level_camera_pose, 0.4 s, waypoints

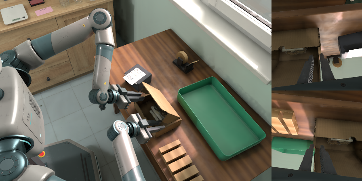R 115 941 500, 73 56 40, -46 -4 89, 20. L 23 941 668, 73 56 39, -50 5 87, 20. Camera 1035, 0 80 60, 100 0 0
R529735375573556540454496589020 L506735417573556539450505587020

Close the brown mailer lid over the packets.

R527734374573556540454496589020 L504734416573556539450505587020
